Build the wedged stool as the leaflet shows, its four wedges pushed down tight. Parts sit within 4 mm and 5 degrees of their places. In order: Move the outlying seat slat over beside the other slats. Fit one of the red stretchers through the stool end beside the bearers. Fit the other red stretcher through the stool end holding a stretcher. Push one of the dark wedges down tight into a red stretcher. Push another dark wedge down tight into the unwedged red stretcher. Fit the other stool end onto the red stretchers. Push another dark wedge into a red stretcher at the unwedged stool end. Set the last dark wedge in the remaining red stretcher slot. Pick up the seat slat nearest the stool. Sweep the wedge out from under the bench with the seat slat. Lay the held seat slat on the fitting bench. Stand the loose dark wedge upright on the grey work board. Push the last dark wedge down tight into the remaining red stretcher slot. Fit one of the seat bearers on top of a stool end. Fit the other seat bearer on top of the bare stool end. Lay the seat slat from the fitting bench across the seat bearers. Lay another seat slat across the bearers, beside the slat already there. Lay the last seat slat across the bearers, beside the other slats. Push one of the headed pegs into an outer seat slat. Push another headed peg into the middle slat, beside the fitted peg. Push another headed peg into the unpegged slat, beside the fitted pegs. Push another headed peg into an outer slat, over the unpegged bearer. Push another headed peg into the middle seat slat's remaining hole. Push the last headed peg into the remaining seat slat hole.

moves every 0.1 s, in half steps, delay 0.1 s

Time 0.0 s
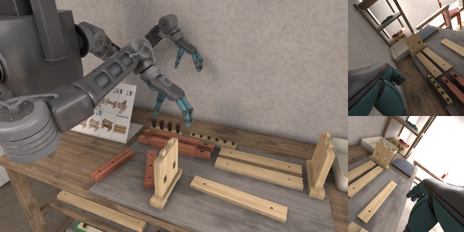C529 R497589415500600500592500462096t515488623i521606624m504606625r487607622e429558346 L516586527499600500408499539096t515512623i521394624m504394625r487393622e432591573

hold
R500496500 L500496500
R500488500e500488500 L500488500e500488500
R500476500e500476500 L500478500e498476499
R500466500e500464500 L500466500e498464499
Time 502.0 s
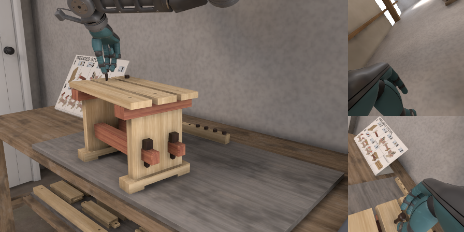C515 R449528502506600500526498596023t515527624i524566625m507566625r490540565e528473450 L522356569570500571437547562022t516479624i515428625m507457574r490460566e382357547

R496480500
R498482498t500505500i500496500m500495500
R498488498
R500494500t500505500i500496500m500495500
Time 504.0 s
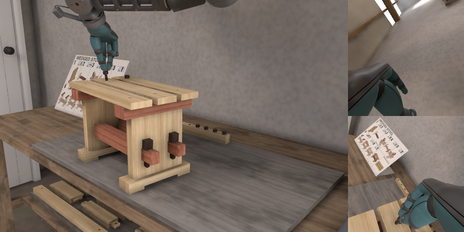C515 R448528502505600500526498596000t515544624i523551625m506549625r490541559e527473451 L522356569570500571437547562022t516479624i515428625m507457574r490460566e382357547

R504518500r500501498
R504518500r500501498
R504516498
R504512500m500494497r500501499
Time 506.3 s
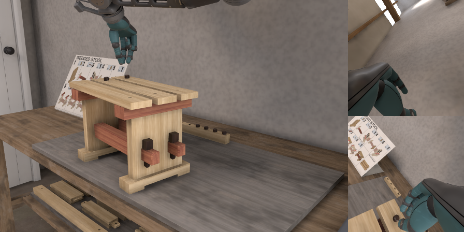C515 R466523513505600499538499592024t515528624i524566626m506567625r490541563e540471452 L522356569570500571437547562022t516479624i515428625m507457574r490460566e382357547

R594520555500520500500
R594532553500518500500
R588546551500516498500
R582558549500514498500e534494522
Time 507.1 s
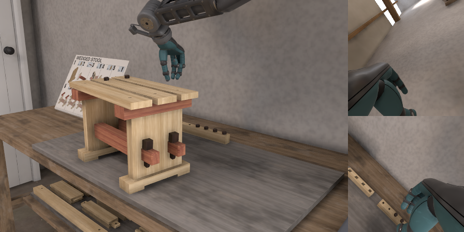C515 R502543533505600497558500581029t515525624i524568625m506569625r490540566e553469459 L522356569570500571437547562022t516479624i515428625m507457574r490460566e382357547

R566582538500512500500
R564580538500512500500
R560574536500512500500
R554568530498510500500
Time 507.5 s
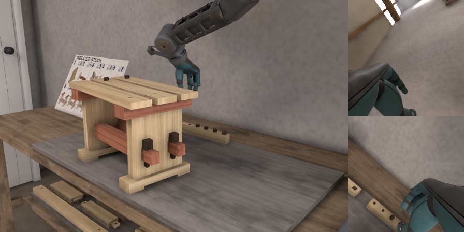C515 R515561541505600496565500576029t515525624i524568625m506569625r490540566e552471465 L522356569570500571437547562022t516479624i515428625m507457574r490460566e382357547

R542552524500508500500
R528536516500506500500
R514518508
hold
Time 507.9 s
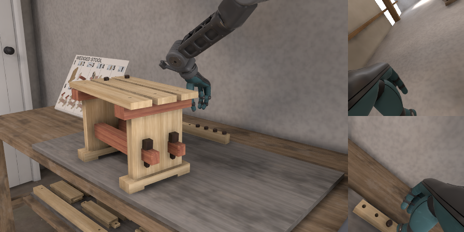C515 R523571546504600495569501572029t515525624i524568625m506569625r490540566e550472469 L522356569570500571437547562022t516479624i515428625m507457574r490460566e382357547

hold
hold
hold
R498520500
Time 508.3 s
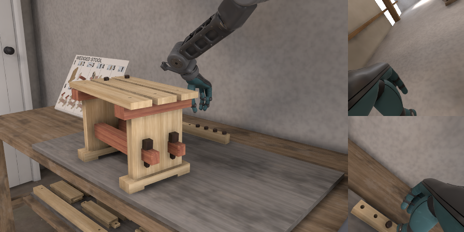C515 R523571546504600495569500572029t515525624i524568625m506569625r490540566e550472469 L522356569570500571437547562022t516479624i515428625m507457574r490460566e382358547

R496540502
R494548502
R496542502e480508522
R500536500
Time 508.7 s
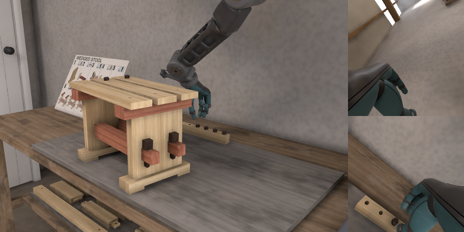C515 R523580546505600495569500572029t515525624i524568625m506569625r490540566e546474472 L522356569570500571437547562022t516479624i515428625m507457574r490460566e382357547

R500532500t500505500i500496500m500495500
R500526498
R500520500t500505500i500496500m500495500
R500512502t500504500i500496500m500495500
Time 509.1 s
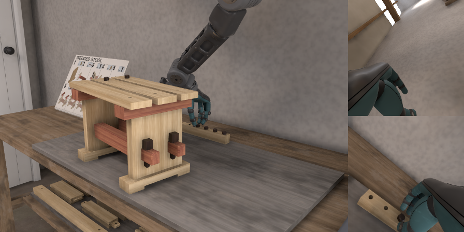C515 R523585546505600495569500572020t515529624i524565625m506564625r490540566e543476475 L522356569570500571437547562022t516479624i515428625m507457574r490460566e382357547

R500506500t500504500i500496500m500495500
Rt500504500i500496500m500494500
R500502498t500504500i500495500m500500499
R500504498t500499500i500496500
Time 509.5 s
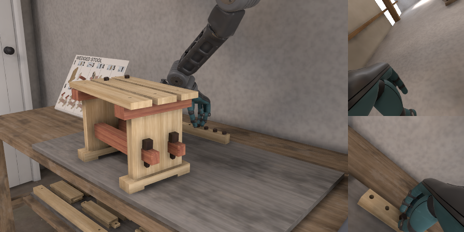C515 R523586547505600495569500572013t515533625i524560625m506561626r490540566e542476476 L522356569570500571437547562022t516479624i515428625m507457574r490460566e382357547

Rt500499500i500495500
Rt500504499i499499500m500497500
Rt501511497i499497499m500494499r500500498
Rt501516495i498495497m500492497r500500497
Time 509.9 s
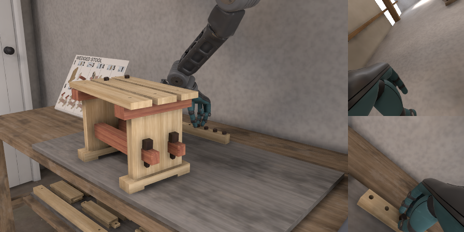C515 R523586547505600496569500572011t515533624i524558626m506559625r490540565e542476476 L522356569570500571437547562022t516479624i515428625m507457574r490460566e382357547

Ri499493497
Rt501514496i499492497r500500497
Rm500495498r500500497
hold
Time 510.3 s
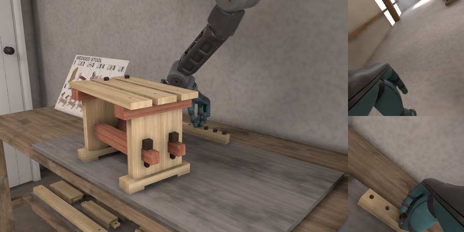C515 R523586547505600496569500572009t515534624i524559625m506558624r490540561e542476476 L522356569570500571437547562022t516479624i515428625m507457574r490460566e382357547

R500502498r500500497
R500494498
R500488498
R500482500i498490497r500501498
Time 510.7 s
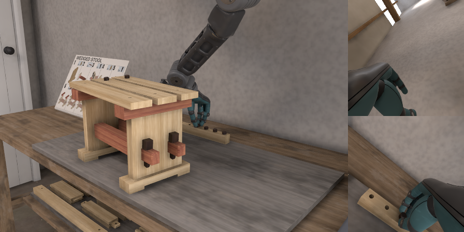C515 R523585546505600495569500572007t515536624i525559625m507557624r490540558e543476475 L522356569570500571437547562022t516479624i515428625m507457574r490460566e382357547

R500480502
R500480502
R500480500r500501499
R500480498
